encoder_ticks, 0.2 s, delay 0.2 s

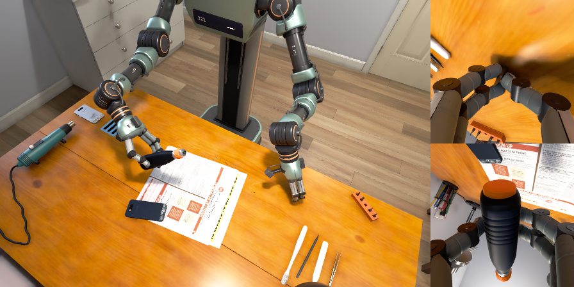R joints 59 -17 37 -137 69 -5, 717 123 135, 25 81 -54, -92 1 -40, 29, tips 0 -24 145, 12 22 146, -12 21 146. L joints 16 37 93 9 -95 33, 524 552 19, 19 47 -86, -75 -50 -44, 0, tips 0 7 145, 12 -9 146, -12 -3 145. Torso joints 588. Camera 1020 521 799, -54 -31 -78, -52 85 2
2720,1857,2466,488,2829,1990,29,0,-24,145,12,22,146,-12,21,146,2226,2470,3102,2150,966,2426,0,0,7,145,12,-9,146,-12,-3,145,588

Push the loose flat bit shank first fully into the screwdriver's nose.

2719,1858,2466,490,2830,1990,14,0,4,134,12,0,137,-12,-3,135,2251,2489,3135,2190,922,2429,0,0,2,143,12,-2,143,-12,-1,144,588
